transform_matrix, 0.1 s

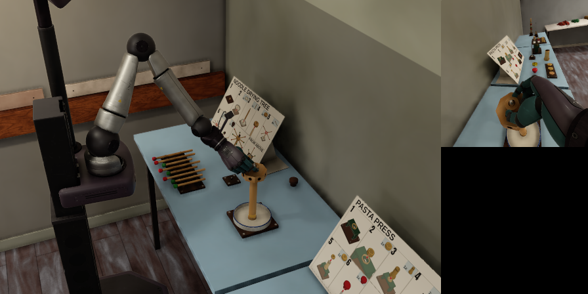R 573 -128 1028, 73 -1 -68, 0 -100 1, 18, tips 16 24 124, 16 71 125, 6 44 71, -10 40 63, -21 40 57. Base. Camera 14 -1545 2115, 24 80 -55, 96 -30 0
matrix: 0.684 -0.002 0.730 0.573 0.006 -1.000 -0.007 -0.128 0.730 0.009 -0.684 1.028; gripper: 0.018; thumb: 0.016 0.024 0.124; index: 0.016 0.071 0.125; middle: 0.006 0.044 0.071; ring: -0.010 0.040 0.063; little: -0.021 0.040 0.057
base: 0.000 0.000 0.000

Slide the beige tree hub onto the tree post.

matrix: 0.683 -0.002 0.731 0.553 0.006 -1.000 -0.009 -0.128 0.731 0.011 -0.683 1.062; gripper: 0.029; thumb: 0.015 0.014 0.124; index: 0.015 0.079 0.125; middle: 0.006 0.044 0.074; ring: -0.010 0.040 0.065; little: -0.021 0.039 0.059
